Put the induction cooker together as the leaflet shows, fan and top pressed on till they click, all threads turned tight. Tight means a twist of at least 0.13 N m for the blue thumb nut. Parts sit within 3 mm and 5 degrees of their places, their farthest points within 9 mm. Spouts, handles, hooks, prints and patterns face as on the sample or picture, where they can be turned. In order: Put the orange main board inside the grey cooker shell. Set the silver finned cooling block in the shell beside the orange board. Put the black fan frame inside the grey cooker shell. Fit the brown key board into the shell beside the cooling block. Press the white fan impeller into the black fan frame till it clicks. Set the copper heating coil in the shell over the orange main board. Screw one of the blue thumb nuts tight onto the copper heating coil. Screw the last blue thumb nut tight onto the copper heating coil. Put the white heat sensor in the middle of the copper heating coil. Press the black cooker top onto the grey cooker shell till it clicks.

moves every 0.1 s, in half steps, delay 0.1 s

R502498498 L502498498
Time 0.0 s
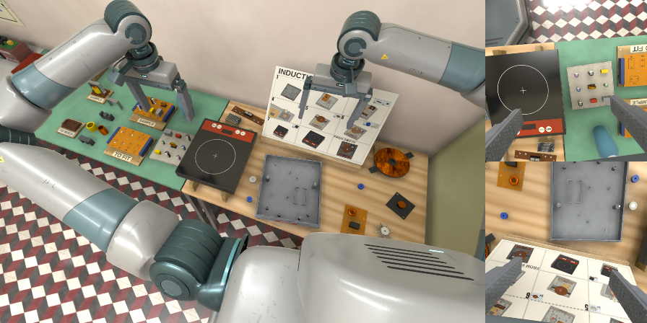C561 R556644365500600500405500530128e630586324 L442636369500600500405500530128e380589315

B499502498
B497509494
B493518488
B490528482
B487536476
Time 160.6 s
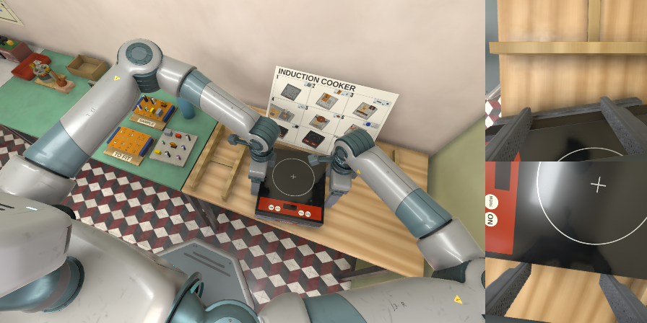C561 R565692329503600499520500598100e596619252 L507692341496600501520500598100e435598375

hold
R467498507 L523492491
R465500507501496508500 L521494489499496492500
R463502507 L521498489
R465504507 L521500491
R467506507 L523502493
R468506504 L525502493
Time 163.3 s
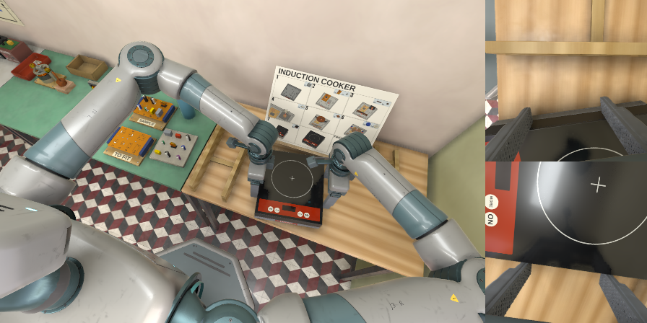C561 R565695330503600499519500598100e596621252 L506695341497600500519500598100e435600375

R502484498 L494478499
R518464496 L482458500
R525428494 L474424504e469448508
R529402494 L470402502e465436507
R522392495 L476396501e468434502
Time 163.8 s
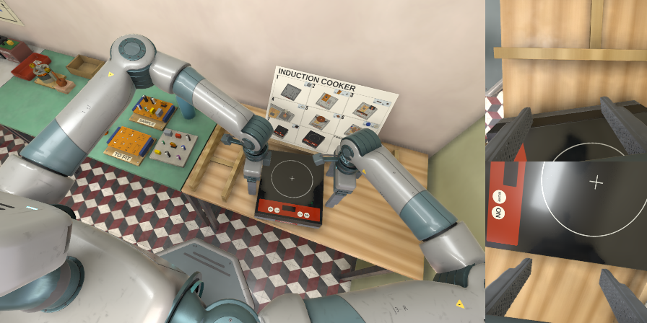C561 R567689329500600500518500598100e596620250 L504689341500600501519499598100e432597376

R518396496 L480404501e472442500
R512418496 L484424502
R508440499 L488446502
R502466500
R500482498 L496486499
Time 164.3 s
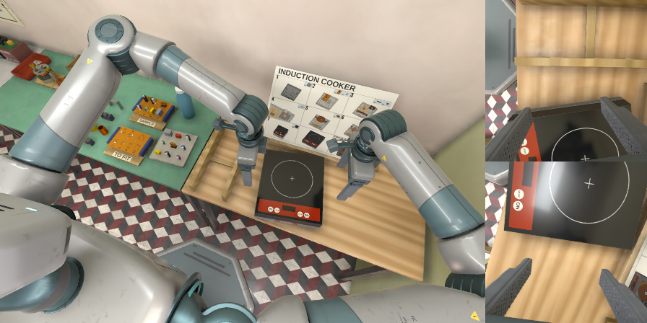C561 R570672329500600500519500598100e596613248 L501673342501600501518499598100e426585377

hold
hold
L498498498
R498498500
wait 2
R496498501 L496498501
R496498501
hold
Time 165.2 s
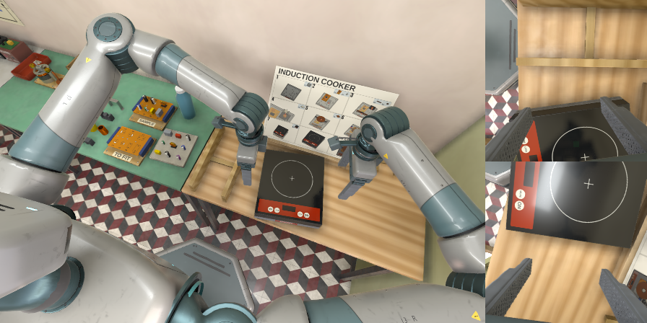C561 R571671329500600500518501598100e596612249 L501672342500600501518499598100e426584377

R496498501
hold
hold
hold
hold
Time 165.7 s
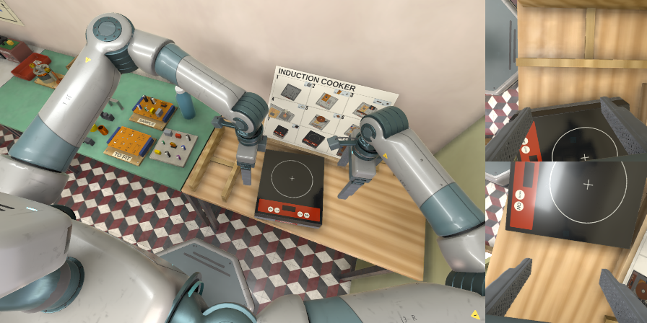C561 R570671329500600500518501598100e596612249 L501672342500600501518499598100e426584377

hold
hold
hold
hold
hold
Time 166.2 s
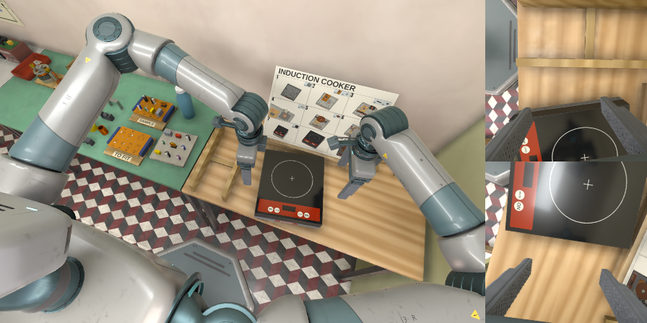C561 R570671329500600500518501598100e596612249 L501672342500600501518499598100e426584377

done
